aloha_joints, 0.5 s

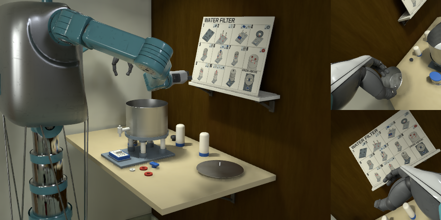R joints 68 60 -99 118 -41 -40 -168, 512 -143 379, 45 86 -22, 89 -45 8, 56, tips 15 11 125, 24 83 126, 6 83 125. L joints 31 45 -14 112 46 -86 16, 493 314 344, 0 0 -100, -98 18 0, 46, tips 15 -16 124, 24 -77 125, 7 -78 126. Torso joints 408. Base. Camera -395 -1468 618, 53 82 -23, 84 -54 1
[0.545, 0.790, -0.240, 1.960, 0.806, -1.500, 0.286, 0.48, 0.015, -0.016, 0.124, 0.024, -0.077, 0.125, 0.007, -0.078, 0.126, 1.181, 1.051, -1.728, 2.067, -0.720, -0.701, -2.932, 0.59, 0.015, 0.011, 0.125, 0.024, 0.083, 0.126, 0.006, 0.083, 0.125, 0.408, 0.000, 0.000, 0.000]

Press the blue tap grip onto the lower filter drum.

[0.547, 0.790, -0.240, 1.961, 0.807, -1.502, 0.286, 0.48, 0.015, -0.016, 0.124, 0.024, -0.077, 0.125, 0.007, -0.077, 0.126, 1.090, 1.087, -1.715, 1.923, -1.282, -0.427, -2.718, 0.63, 0.015, 0.009, 0.124, 0.023, 0.085, 0.125, 0.006, 0.085, 0.125, 0.407, 0.000, 0.000, 0.000]
